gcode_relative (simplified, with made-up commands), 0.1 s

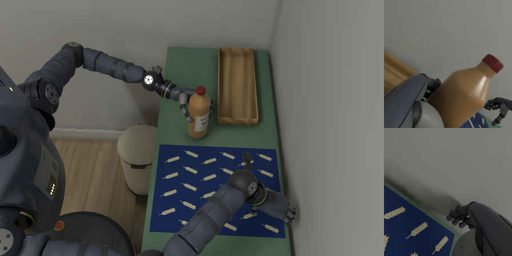R 740 -85 64, 0 0 -100, 99 -13 0, 80, tips 15 -1 124, 21 94 125, 4 94 125, -12 95 122, -28 96 106. L 563 254 134, 31 -92 -22, -95 -31 -6, 54, tips 13 -12 124, 20 -81 125, 4 -81 125, -13 -83 122, -27 -84 110. Base. Camera 454 -542 1107, 6 61 -79, 100 -9 1

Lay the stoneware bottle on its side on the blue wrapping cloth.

T1 G91 G1 X0.0 Y0.0 Z0.0 A0.0 B0.0 C0.0 S80.8
T2 G91 G1 X-0.5 Y-3.4 Z1.3 A2.3 B0.3 C-0.7 S39.5
T2 M100 (thumb) 2.0 -1.2 -0.3
T2 M100 (little) -1.1 -2.1 -0.5
